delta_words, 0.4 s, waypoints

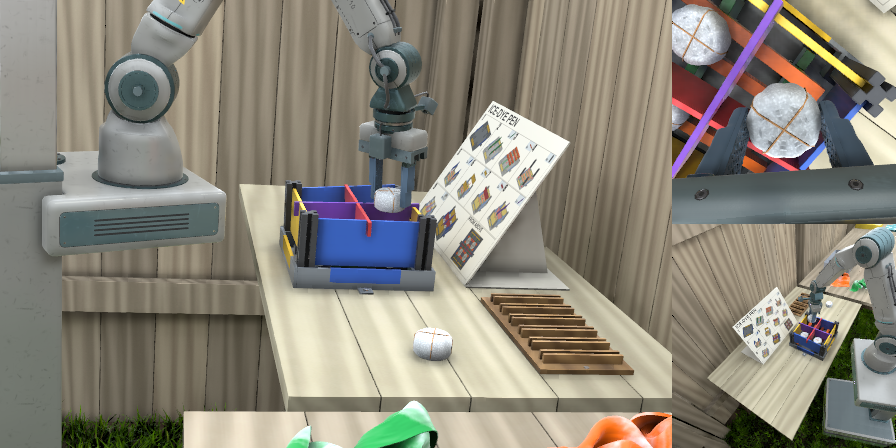R 127 397 1576, 7 99 9, 76 0 -65, 52. Base. Camera 544, 2 28 96, 100 -8 0

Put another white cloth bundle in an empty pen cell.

R left 1 down 16 tipnear 1 cw 1 close 10 B500500500
